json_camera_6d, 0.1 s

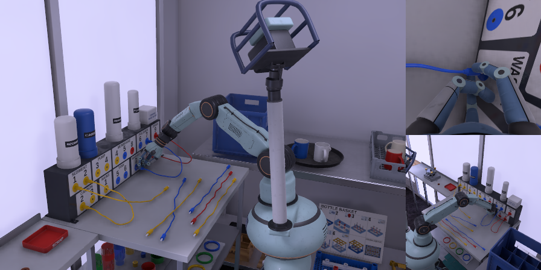R -319 166 2101, -61 79 8, -70 -59 41, 19, tips 0 28 102, 12 -2 144, -12 1 144. Base. Camera 889, 2 -94 -33
{"arm": {"position": [-0.319, 0.166, 2.101], "rotation": [-0.370, -0.192, -0.909, -0.698, -0.588, 0.409], "gripper": 0.019, "thumb": [0.000, 0.028, 0.102], "index": [0.012, -0.002, 0.144], "middle": [-0.012, 0.001, 0.144]}, "base": [0.000, 0.000, 0.000]}

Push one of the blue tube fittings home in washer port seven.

{"arm": {"position": [-0.321, 0.165, 2.101], "rotation": [-0.370, -0.193, -0.909, -0.697, -0.590, 0.409], "gripper": 0.015, "thumb": [0.000, 0.028, 0.102], "index": [-0.008, -0.003, 0.133], "middle": [0.010, -0.001, 0.133]}, "base": [0.000, 0.000, 0.000]}
